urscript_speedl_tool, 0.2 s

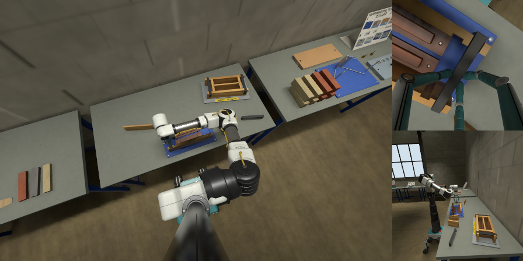R -207 1077 350, -3 100 -1, -94 -4 -34, 18, tips 0 -17 201, 10 10 202, -10 11 202. Base. Camera 1156, 0 93 36, 100 0 0

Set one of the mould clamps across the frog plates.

speedl(in_tool([-0.001, 0.001, 0.008, 0.00, 0.00, 0.00]), a=5)
rq_move(252)
set_thumb([0.000, 0.000, 0.000])
set_index([0.000, 0.000, 0.000])
set_middle([0.000, 0.000, 0.000])
set_base([0.000, 0.000, 0.00])
